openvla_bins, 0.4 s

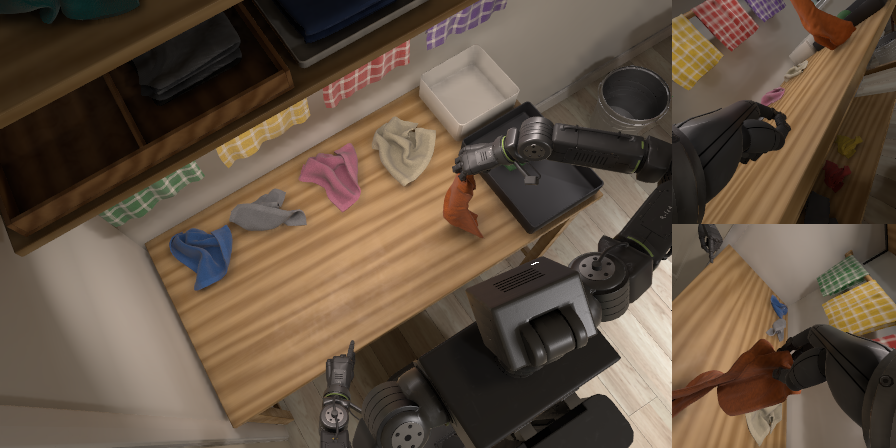R 310 -119 1257, -3 16 99, -99 16 -6, 3, tips 13 34 103, 22 49 105, 3 50 106, -11 45 103, -23 44 92. L 30 359 1386, 11 1 99, -3 100 0, 0, tips 28 -65 79, 24 -89 104, 5 -34 54, -8 -32 49, -19 -32 46. Base. Camera 2288, -10 -36 -93

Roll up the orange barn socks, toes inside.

106 153 153 125 129 123 0 128 128 128 128 128 128 128 128 128 128 128 128 128 128 128 128 128 128 128 128 128 0 128 128 128 128 128 128 128 128 128 128 128 128 128 128 128 128 128 128
